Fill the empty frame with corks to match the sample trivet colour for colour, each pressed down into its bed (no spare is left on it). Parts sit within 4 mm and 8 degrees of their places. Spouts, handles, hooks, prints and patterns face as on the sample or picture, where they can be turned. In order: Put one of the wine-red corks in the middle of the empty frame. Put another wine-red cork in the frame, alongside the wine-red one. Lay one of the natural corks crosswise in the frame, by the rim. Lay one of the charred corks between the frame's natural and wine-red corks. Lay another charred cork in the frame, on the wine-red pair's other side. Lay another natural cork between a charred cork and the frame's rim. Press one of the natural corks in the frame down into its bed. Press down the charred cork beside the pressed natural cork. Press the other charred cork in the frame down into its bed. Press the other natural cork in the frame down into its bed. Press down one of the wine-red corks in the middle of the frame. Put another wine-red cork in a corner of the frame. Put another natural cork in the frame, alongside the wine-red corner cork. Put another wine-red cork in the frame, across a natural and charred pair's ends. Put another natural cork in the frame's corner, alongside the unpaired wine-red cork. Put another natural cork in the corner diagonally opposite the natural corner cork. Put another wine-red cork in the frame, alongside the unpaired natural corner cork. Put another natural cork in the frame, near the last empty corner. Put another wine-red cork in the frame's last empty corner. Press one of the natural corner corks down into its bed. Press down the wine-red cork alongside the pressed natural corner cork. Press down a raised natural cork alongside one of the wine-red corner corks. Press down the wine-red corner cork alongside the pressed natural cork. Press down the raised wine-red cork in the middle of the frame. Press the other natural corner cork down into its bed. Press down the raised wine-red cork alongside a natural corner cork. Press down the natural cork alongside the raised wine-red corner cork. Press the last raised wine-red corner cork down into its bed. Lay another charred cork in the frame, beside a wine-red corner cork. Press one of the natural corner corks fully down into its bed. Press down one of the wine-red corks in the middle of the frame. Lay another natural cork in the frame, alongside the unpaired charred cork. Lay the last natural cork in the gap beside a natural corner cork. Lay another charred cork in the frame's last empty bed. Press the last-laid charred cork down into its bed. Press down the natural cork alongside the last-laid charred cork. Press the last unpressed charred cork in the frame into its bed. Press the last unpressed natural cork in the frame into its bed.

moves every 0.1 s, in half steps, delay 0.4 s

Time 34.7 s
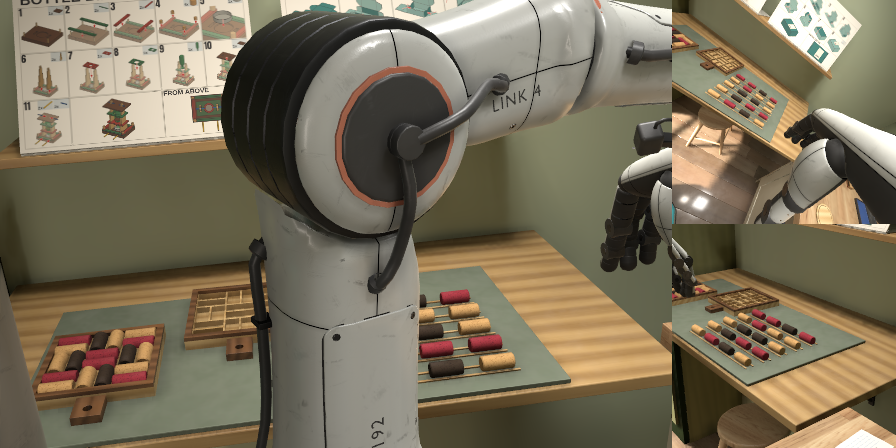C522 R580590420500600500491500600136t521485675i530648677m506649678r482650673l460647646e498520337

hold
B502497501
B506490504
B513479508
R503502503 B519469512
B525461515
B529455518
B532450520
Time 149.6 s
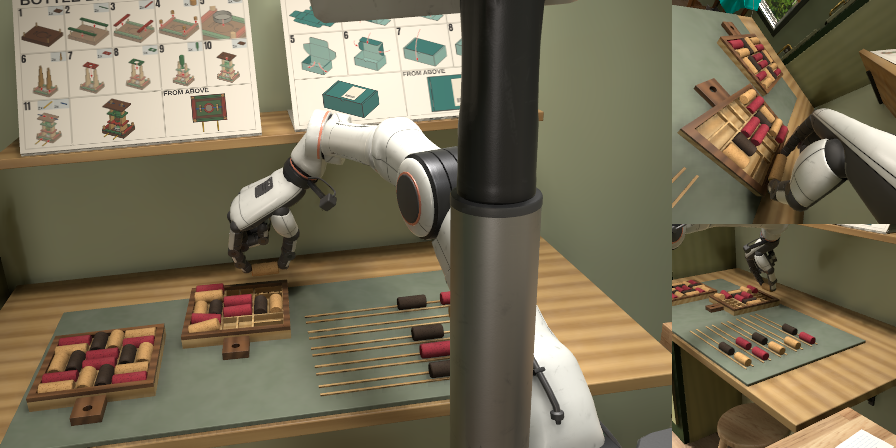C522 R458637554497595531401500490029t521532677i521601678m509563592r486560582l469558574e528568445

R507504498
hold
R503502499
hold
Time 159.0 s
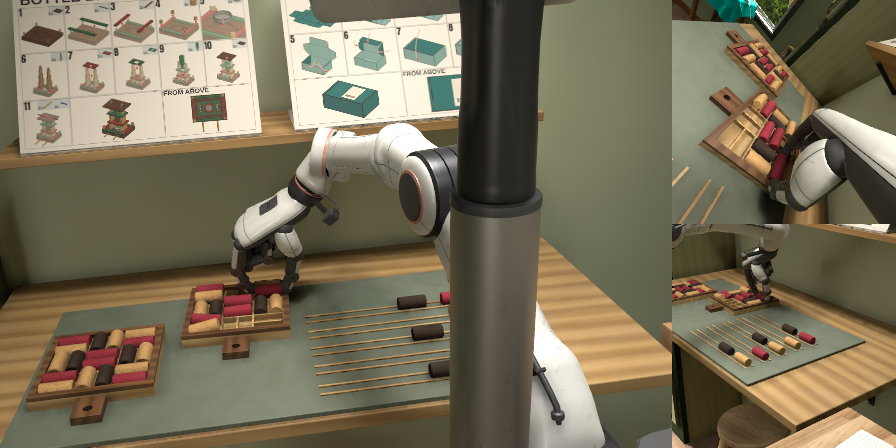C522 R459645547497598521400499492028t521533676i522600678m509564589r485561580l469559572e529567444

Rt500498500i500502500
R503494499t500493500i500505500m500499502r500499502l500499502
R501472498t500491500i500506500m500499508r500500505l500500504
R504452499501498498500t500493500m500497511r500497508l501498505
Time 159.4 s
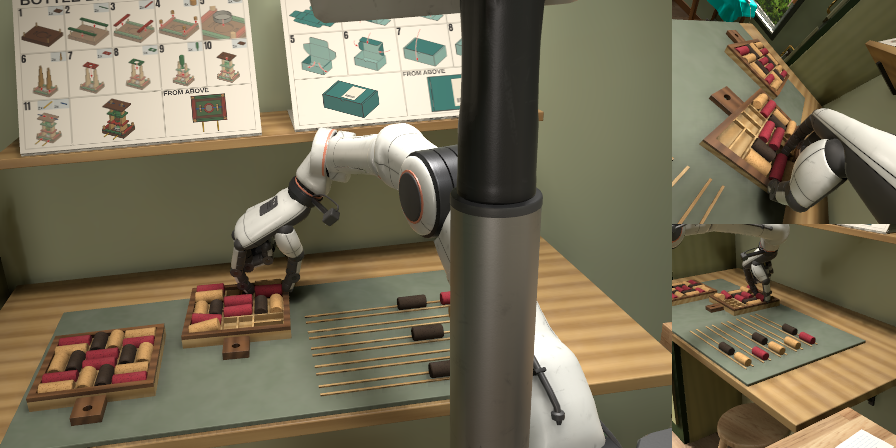C522 R459646547497598521400499492031t521531676i521603678m509564589r485561580l469559572e529568444

R532456493499496497500t500498500m500498510r500499504l502498508
R565478485494498500500m500500508r501496506l501498506
R590492480494500500500r500498507l500500504
R600496477492498499500l500500503
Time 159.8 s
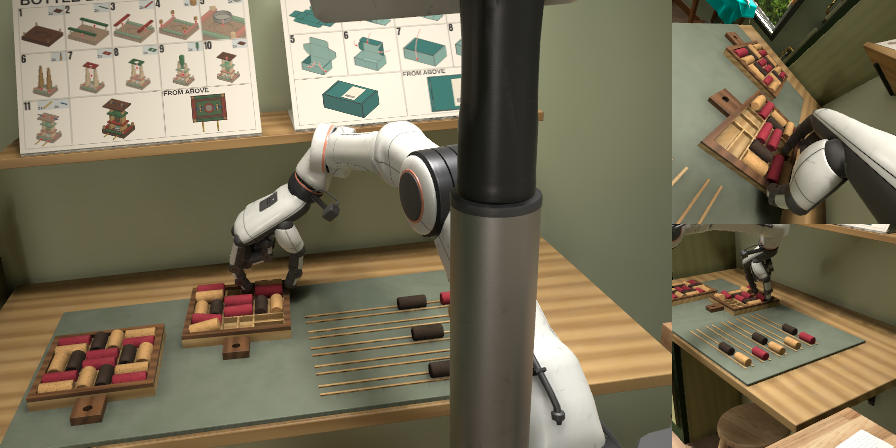C522 R459642547497598522400499492040t521524676i521608678m509563595r485561583l468559575e529567444

R605498474492498499500m500500501r500500503
R607500475490498498500
R605498474490498498500l501499501
R607498475491498497500
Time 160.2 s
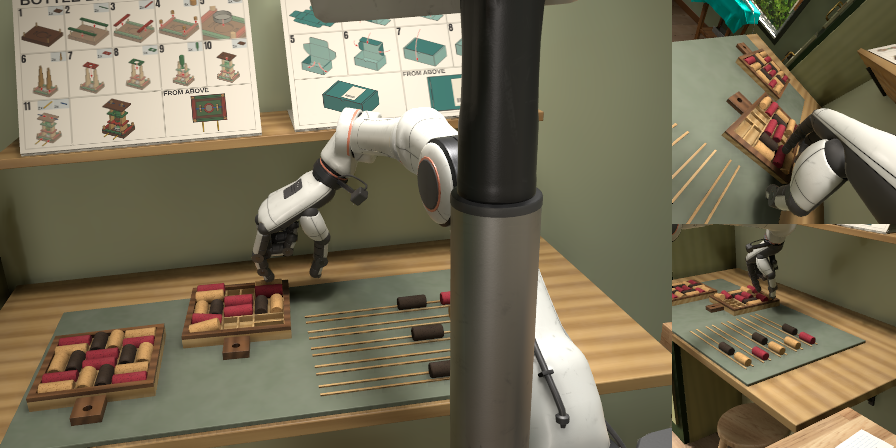C522 R474638544498598519400500491041t521523676i521609678m509562604r486556592l469556582e534563441

R605498474491498497500
R605500474491498497500
R607500475491498497500
R605502474491498497500
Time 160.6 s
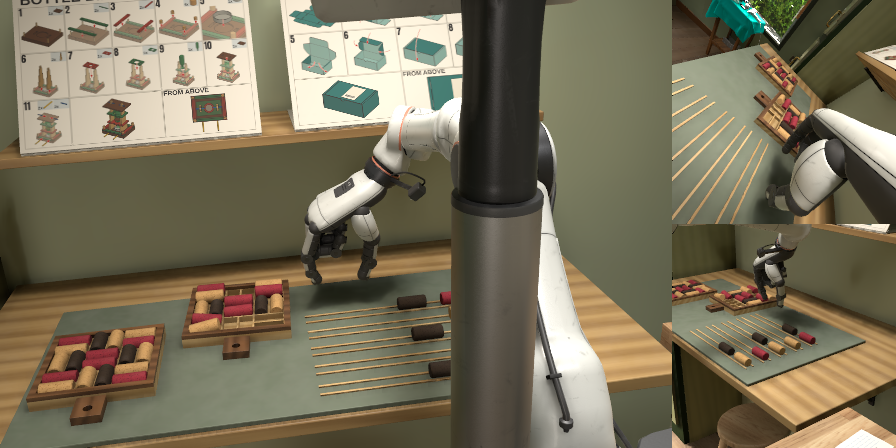C522 R499638538498599513401499489041t521523676i521609678m509562605r486557593l470556585e544558436

R605502474491498497500
R603504474491498497500
R595508477491498497500
R584512479491498497500
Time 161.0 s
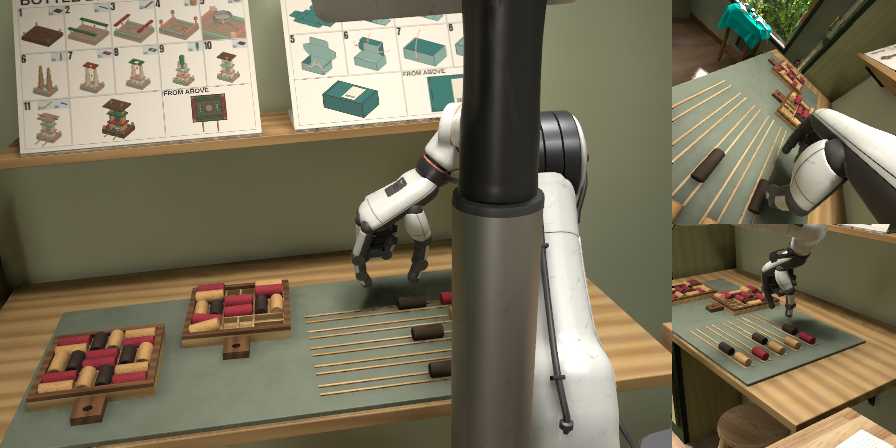C522 R522638532498600508401499487041t521523676i521609678m509562605r486557593l470555585e552556434

R566512483492498497500
R547510487494500498500
R524506492
R508502495
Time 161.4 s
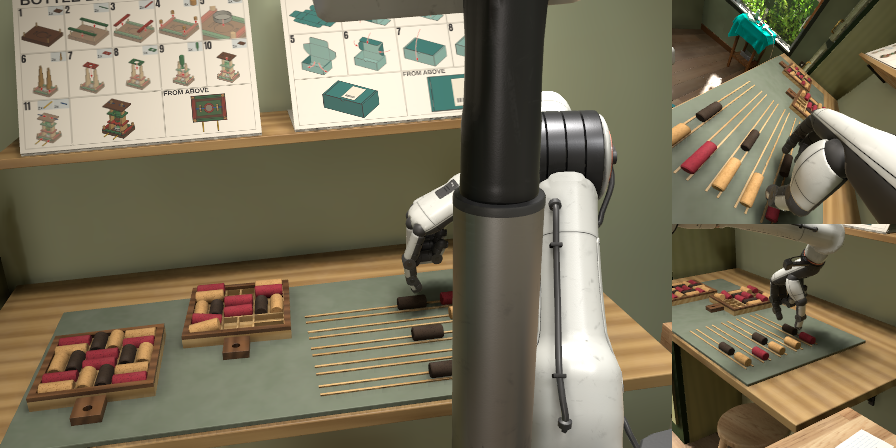C522 R542639527499600503401499486041t521523676i521609678m509562605r486557593l470555585e558557435

hold
hold
hold
hold
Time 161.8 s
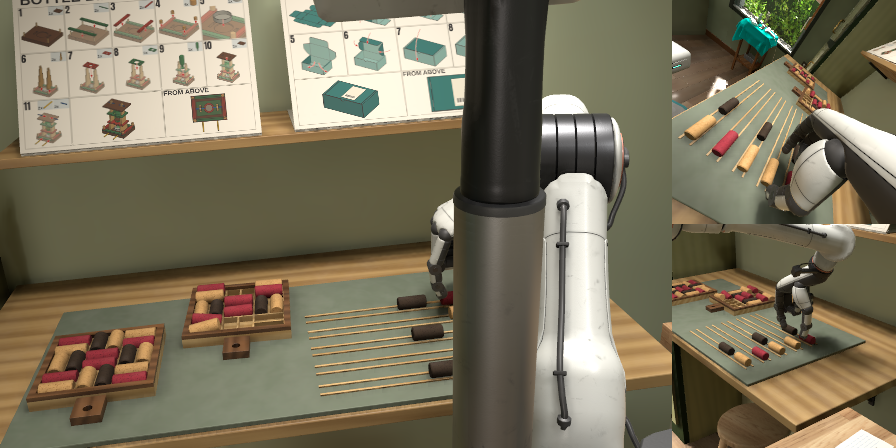C522 R549641526499600501401499486041t521523676i521609678m509562605r486557593l470555585e560558435

hold
hold
R499498497
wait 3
R499520497t500506500i500495500
R499540496500502500500i500490500
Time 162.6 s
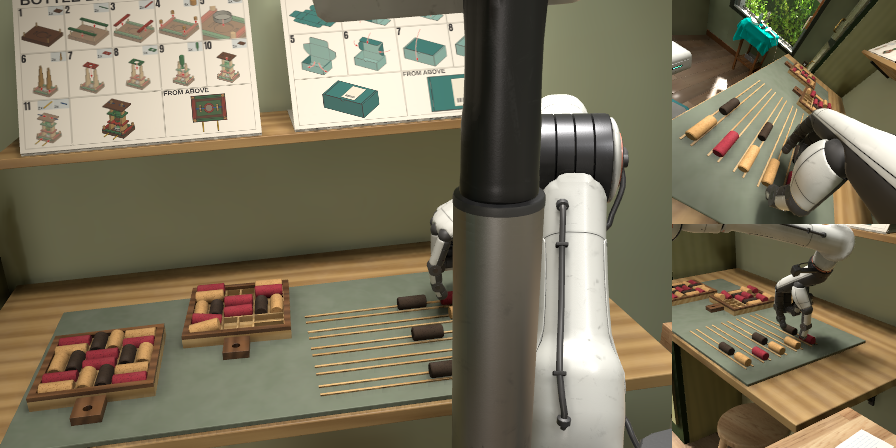C522 R548641525500600500401500486041t521523676i521609678m509562605r486557593l470555585e560558435

R499538496i500496500
R501522498t500504500i500496500
R501510498t500504500i500498500
R501504498i500497500
Rt501505499i501494499
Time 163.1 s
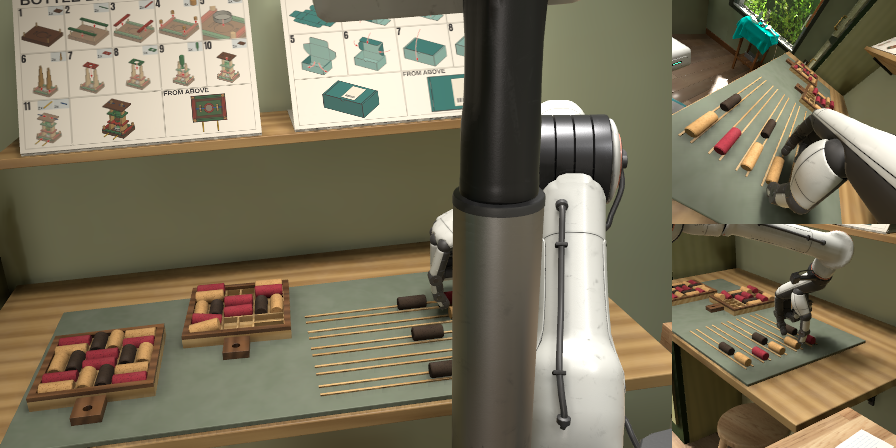C522 R548647525500600500401500487032t521529676i521602678m509562605r486557593l470555585e560558436

R501496498t502519496i503480495m500500496r500501497l500501497
R501478498t503532492i504468491r500500496l501501496
R496458499m500500495r500500496
R479446499m500500495r500500496l501501496
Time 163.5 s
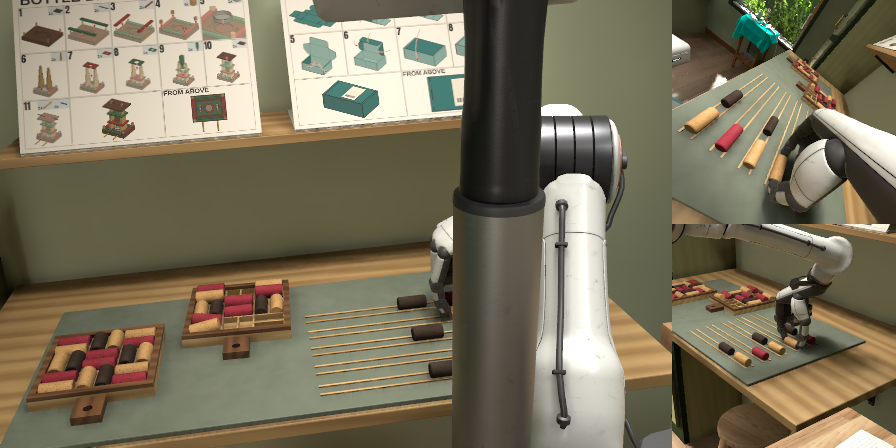C522 R548649525500600500401500487029t521531676i521602678m509562605r486557593l470555585e560559437

R456446497t502528493i503473493r500500496
R428458499t502524494i503477494m500500496r500501496l501501497
R407476498500502500500t501521495i502480495m500500496r500501496l500501497
R398488499t501518496i502483496m500500496r499501496l500501497
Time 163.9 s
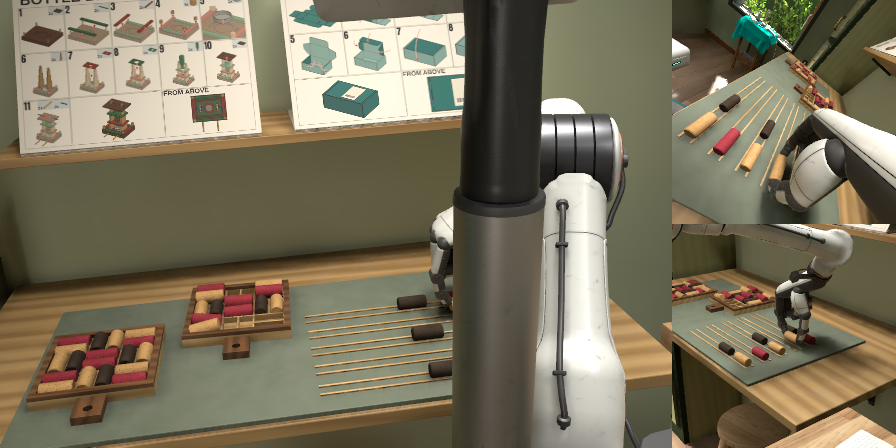C522 R548643525500600500401500487026t522533676i522599677m509562600r486557589l470556581e560558436

R398494499t501516497i502485497m500500496r499501496l500501497
R396498501t501514497i503486497m500501496r499501497l500501497
R396500499501502503500i502487498r500502498l500501497
R396498499t500513498m500502498r500502498
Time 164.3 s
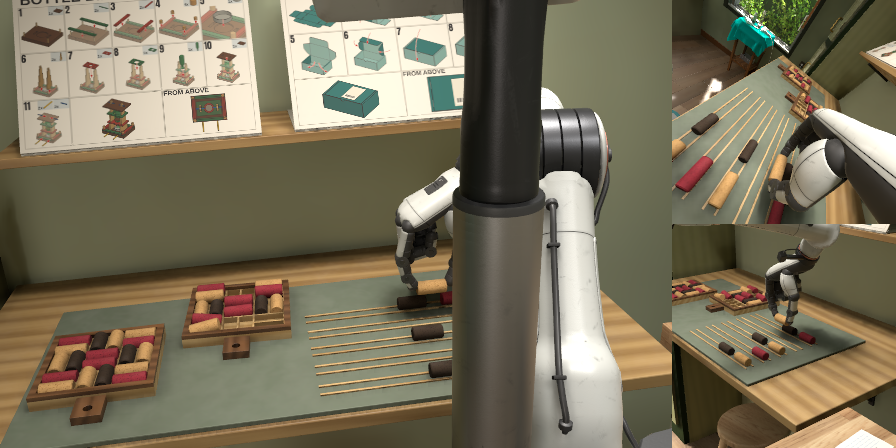C522 R531636525501600500401501488027t521532676i521599678m509562594r487558584l470558576e555556433

R396498499501502503500
R396500499t500512498i501487497r499502499
R396500501t501511498i502489498
R397498501501502503500t501509498i502491498
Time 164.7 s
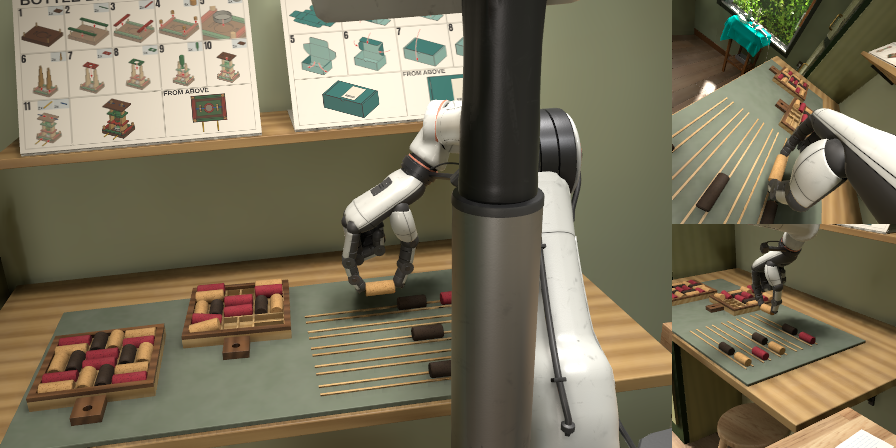C522 R508636526501600499401501488028t521532676i522600678m509563590r486559581l469559573e548555433

R399500502t500508499i501492499
R406502500503502503500t501508499
R415504499t501511498i501489498
R436502500i501490498
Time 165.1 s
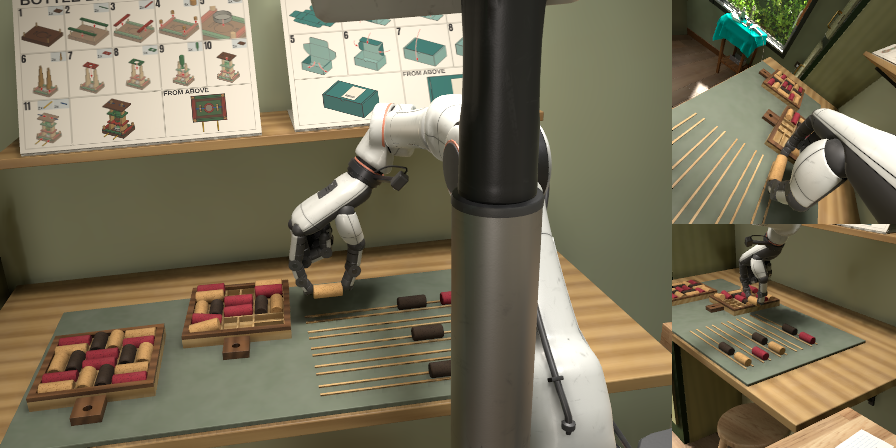C522 R485636526501600499401501489028t521532676i522600678m509564589r485561580l469560572e540557435

R453502500t501509498i501491498
R478502501t501507499i501492499
hold
R503498499t501509498i501491498
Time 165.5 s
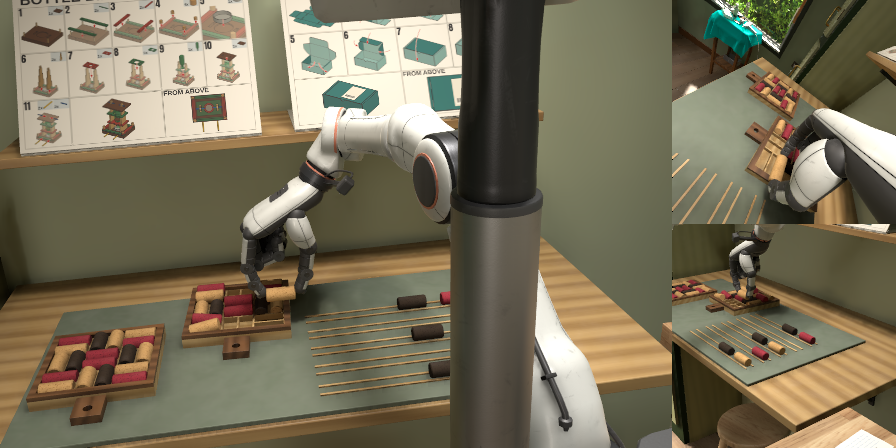C522 R465636526501600499400501490029t521532676i521600678m509564589r485561580l469560572e532561438

Rt500509499
Rt500508499i501493498
Rt500509498i501491498
Rt501513498i501488498
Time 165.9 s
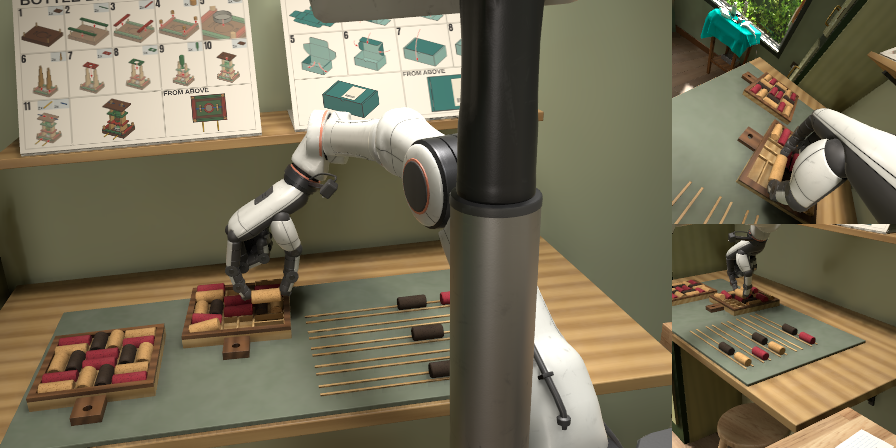C522 R460637527500600500400500490029t521532676i522600678m509564589r485561580l469560572e529563439

Rt501515497i501486497
R504498499t501517497i502484497
Rt501515497i502485497
R504498499t501514497i502486497
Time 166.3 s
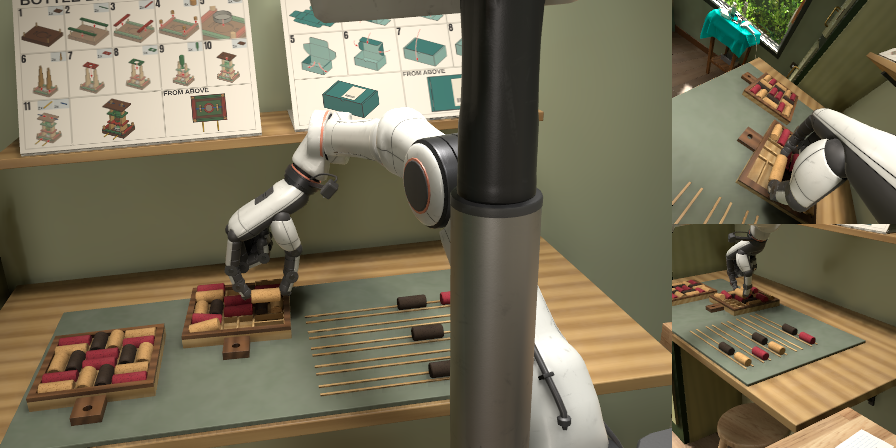C522 R460637527500600500400500490029t521532676i522600678m509564589r485561580l469560572e530562439

Rt501513497i502487497
Rt501512498
Ri502488498
R501512498500502500500t501514497i501486497
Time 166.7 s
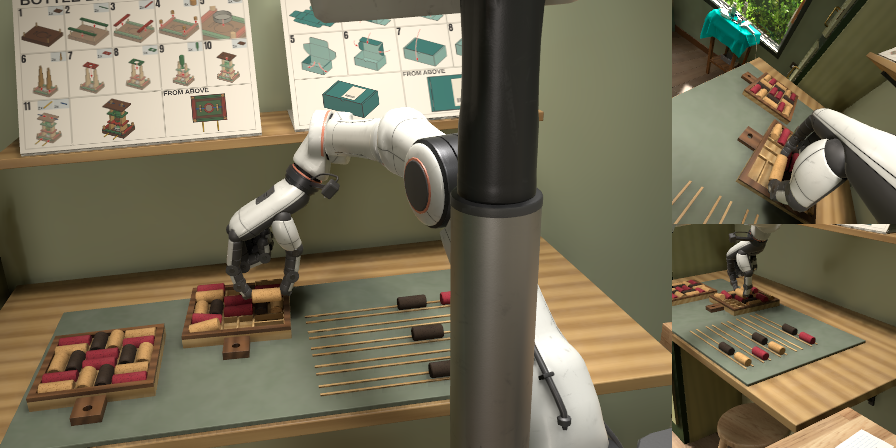C522 R461637527500600500400500490028t521532676i521600678m509564589r485561580l469560572e530562439

R499536497t501515497
R501542496500502500500
R507526498i502486497
R509508499
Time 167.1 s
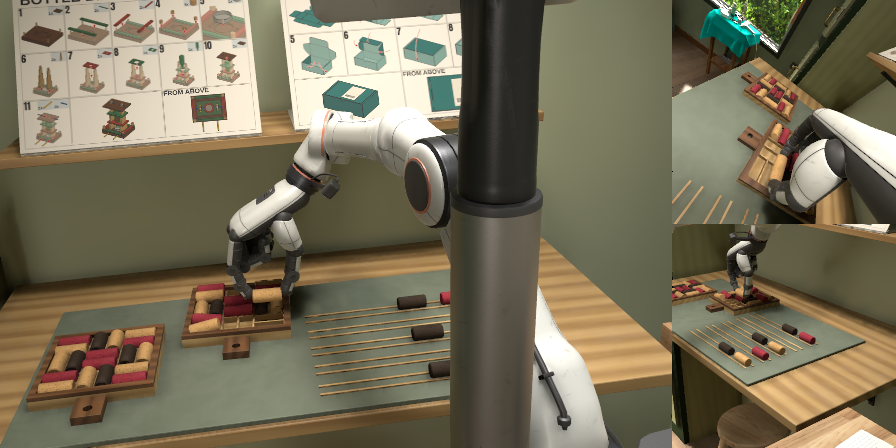C522 R461637527500600500400500490029t521532676i522600678m509564589r485561580l469560572e530562439

R507504498t501513498i502487498
R503504499
R503500499
hold
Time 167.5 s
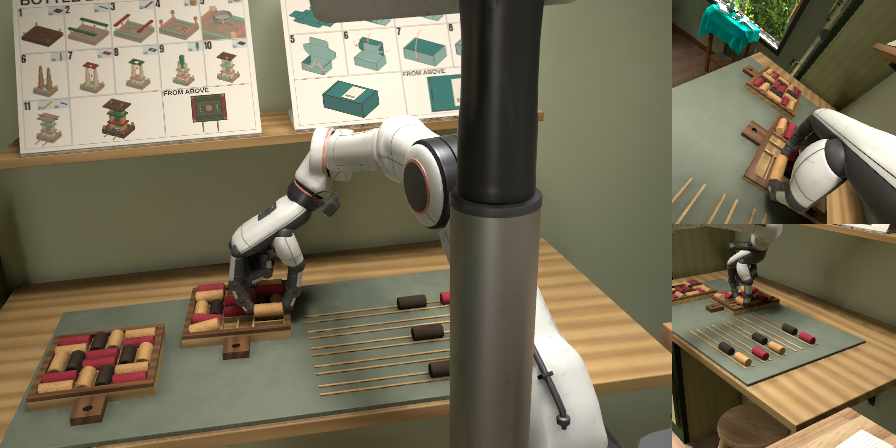C522 R461645527500600500400500492028t521532676i521600678m509564589r485561580l469560572e530563439

Rt501509498i502488497
Rt500508499i501489498
Rt500504499i500495499
R503500499t500501500i500500501
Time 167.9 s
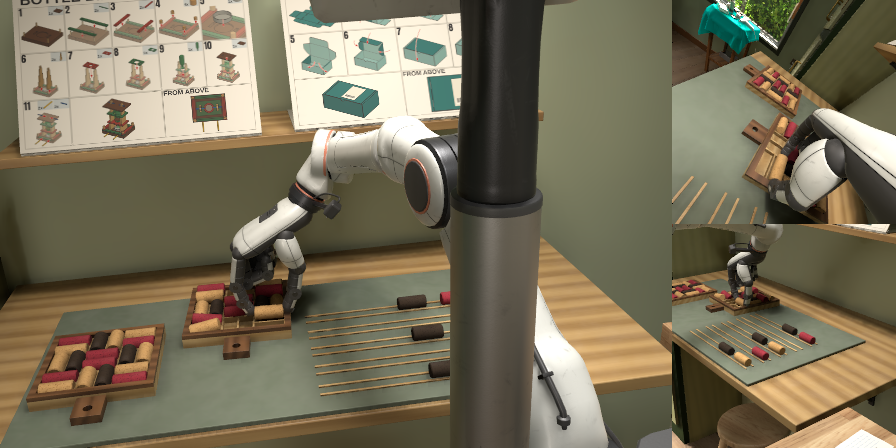C522 R461645527500600500400500492028t521533676i521601678m509564589r485561580l469560572e530563439

Rt500499500i500501500
R503500499t500498500i500501500
Rt500498500i500501500
Rt500497500i500502500
R503484499t500493500i500507499m500498506r500497504l501498504
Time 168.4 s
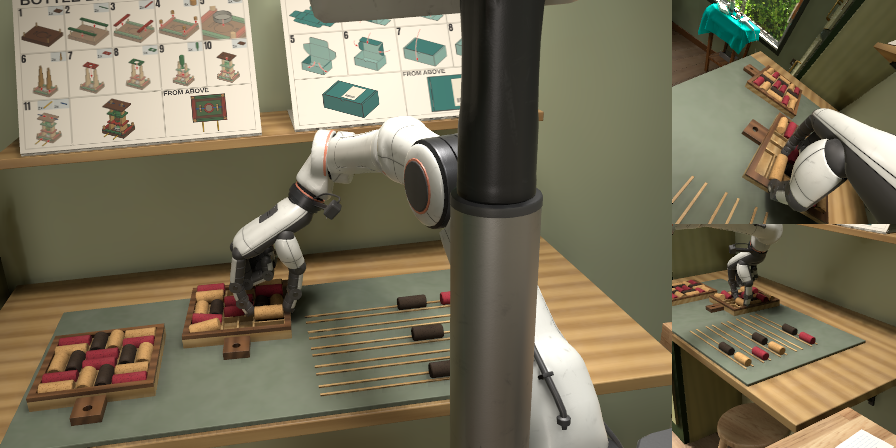C522 R461645527500600500400500492030t521532676i521603679m509564589r485561580l469560572e530563439

R500458500i500505499m500499508r501496505l500498504
R518450502m500499508r500498508l501497508
R553470506500498500500m499500509r500499505l500499505
R585488512500498500500m499499508l500500505
R605496515500498500500r500500503l500500502
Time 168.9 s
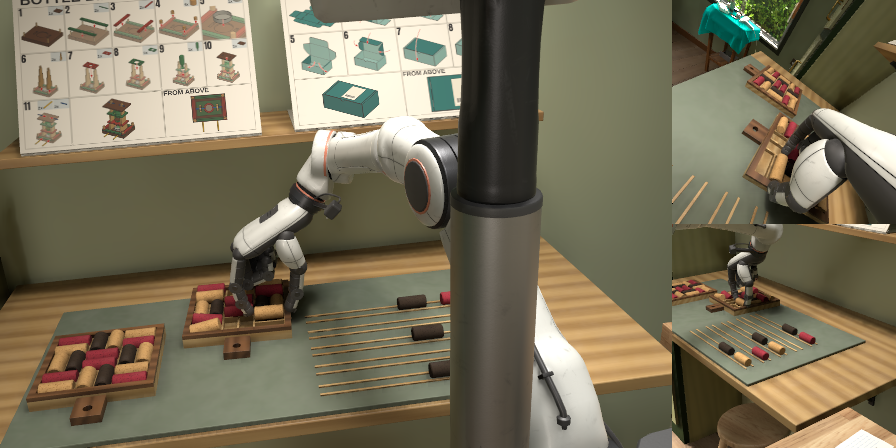C522 R461643527500600500400500492037t521527676i521608678m509563592r486559582l469558574e530562439

R613498516r500500503l501500502
R615500516498498499500m500500501r500500503l501500502
R615500516499496497500r500500503l501500502
R614500514r500500503
